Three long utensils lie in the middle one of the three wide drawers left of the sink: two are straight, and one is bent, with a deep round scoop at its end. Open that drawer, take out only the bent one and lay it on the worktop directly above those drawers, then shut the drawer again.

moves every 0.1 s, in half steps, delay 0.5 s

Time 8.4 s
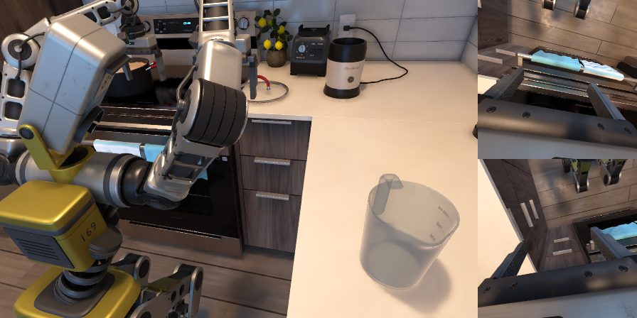C535 R489567406500600500403500526110e488547342 L421575472500600500403500526110e361541437

hold
R500496500 L500496500
R500486500e500486500 L500486500e500486500
R500472500e500470500 L500472500e500470500
R500460500e500460500 L500460500e500460500
R500450500e498456502 L500450500e504460500
R500450500e498456504 L500450500e504460500
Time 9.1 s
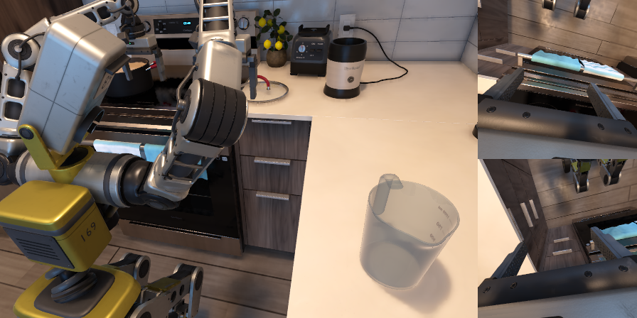C535 R490567406500600500403500526110e488547342 L421575472500600500403500526110e361541437

R500456500e500458502 L500456500e502460500
R500460500e500460500 L500460500e500460500
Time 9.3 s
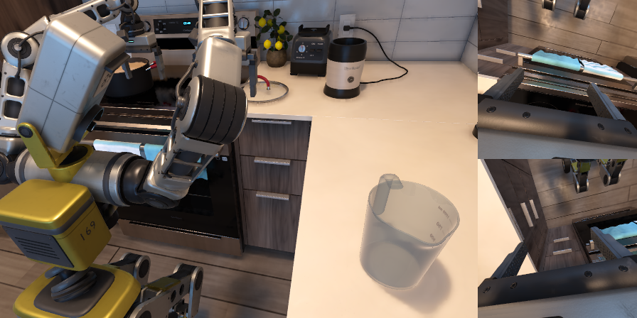C535 R490565406500600500403500526110e488546342 L421573472500600500403500526110e361540437

R500460500e500460500 L500460500e500460500
R500460500e500460500 L500460500e500460500
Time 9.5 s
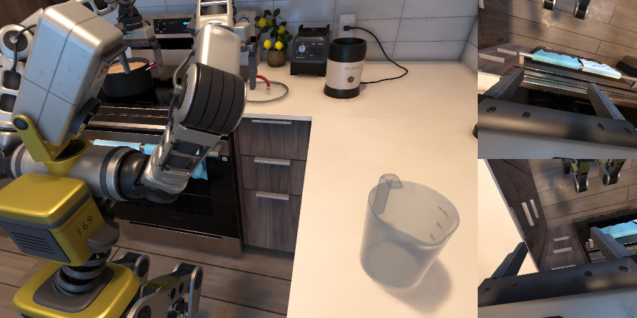C535 R490558406500600500403500526110e488539343 L421567472500600500403500526110e361533437

R500460500e500460500 L500460500e500460500
R500462500e500460500 L500462500e500460500
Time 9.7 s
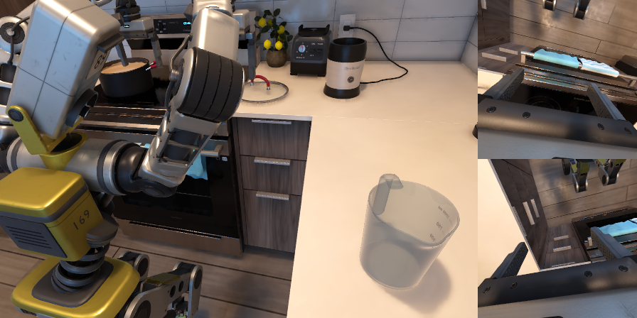C535 R489553406500600500403500526110e488534343 L421562472500600500403500526110e362529437

R500462500e500460500 L500462500e500460500
R500460500e500460500 L500460500e500460500
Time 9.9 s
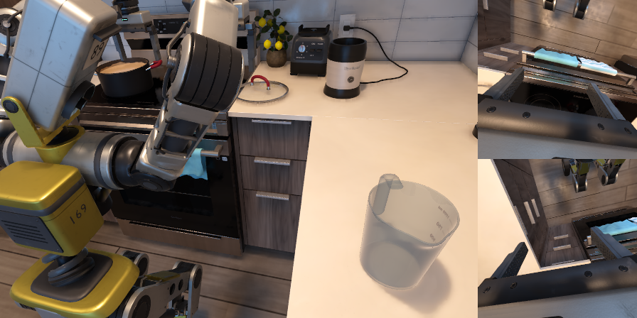C535 R489549406500600500403500526110e488530343 L421557472500600500403500526110e362525437

R500460500e500460500 L500462500e498460500
R500466500e502462498 L500466500e496458500
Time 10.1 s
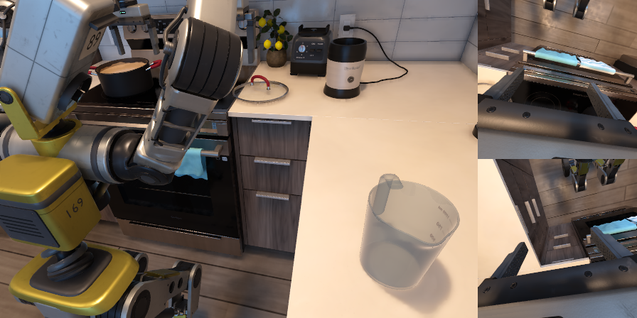C535 R489545406500600500403500526110e488526343 L421553472500600500403500526110e362520437

R500478500e504468494 L500476500e494462500
R500490500 Le496478500
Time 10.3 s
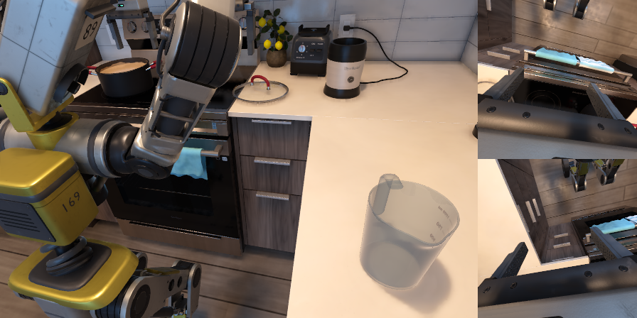C535 R489542406500600500403500526110e488523343 L421550472500600500403500526110e362518437

hold
hold
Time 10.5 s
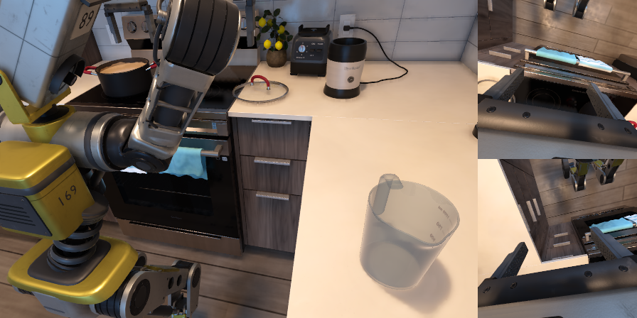C535 R489537406500600500403500526110e488519343 L421545472500600500403500526110e362514437

hold
hold
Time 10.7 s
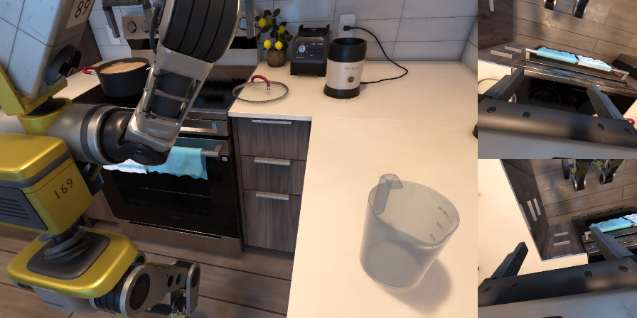C535 R489533406500600500403500526110e488513342 L421542472500600500403500526110e361507437

R504510494502500500493e516514494
R508524488502500502487e534532487
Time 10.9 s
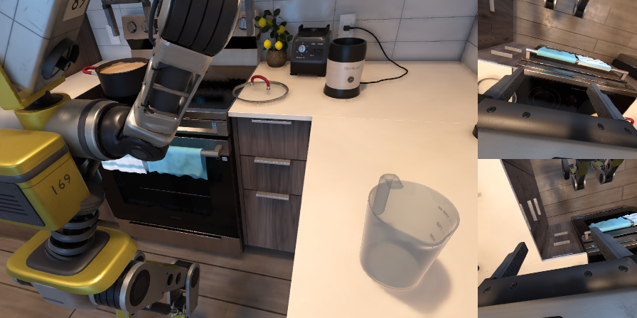C535 R489533406500600501403500526110e488513342 L421542472500600500403500526110e361507437

R514544480504502502500e551556477
R517564472506502502493e557574467
R521582467508502502500e555590459
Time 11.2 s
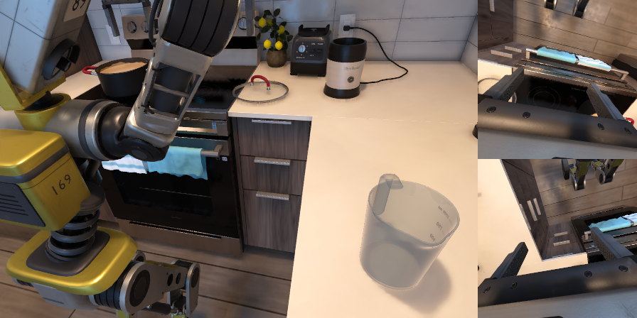C535 R489533406500600500403500526110e488513342 L421542472500600500403500526110e361507437

R525594465506504502493e545598457
R525602469504504500500e519584452
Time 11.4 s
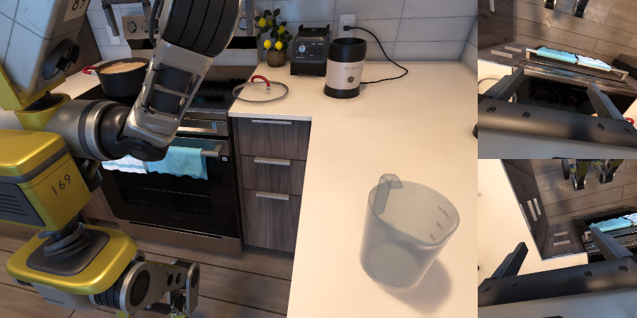C535 R490534405500600501403500526108e490514342 L421542472500600500403500526110e361507437

R523604475500504500493e503570452
R521604479498506498500e495558458
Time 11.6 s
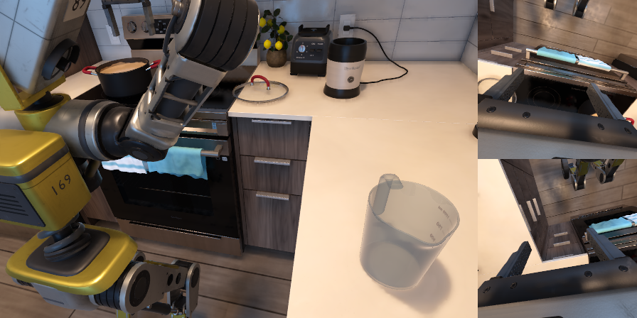C535 R491538403499600502404499526097e495519339 L421542472500600500403500526110e361507437

R524606483496508496493e489548462
R524606485492508494500e483528470
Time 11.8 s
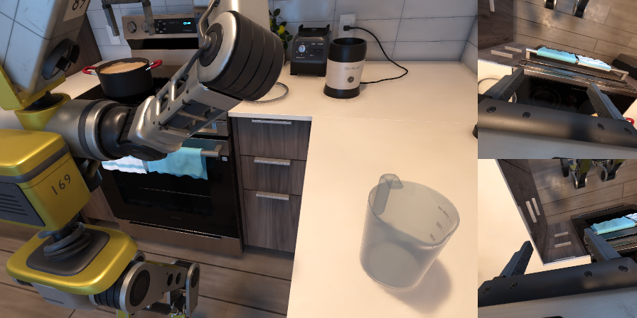C535 R494550399498600506404497527083e503535333 L421542471500600500403500526110e361507437

R524608489490508492492e486512480
R524608493488508490500
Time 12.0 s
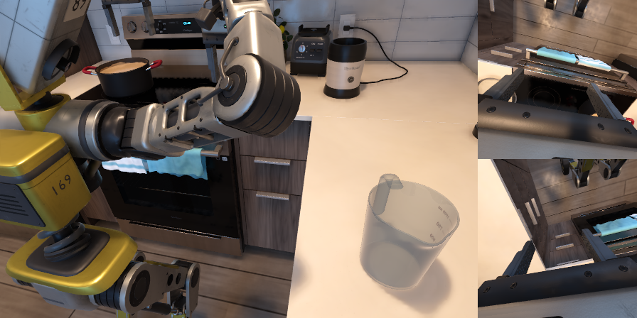C535 R497561396498600507404496529076e504542327 L421542472500600500403500526110e361507437

R522608497486508488493
R522608499482508486500
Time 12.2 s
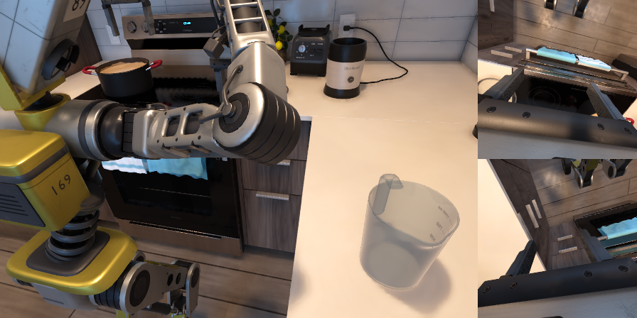C535 R499572394499600507405497531069e503548323 L421541472500600500403500526110e361507437

R522606501482508486492
R524606503480510484500
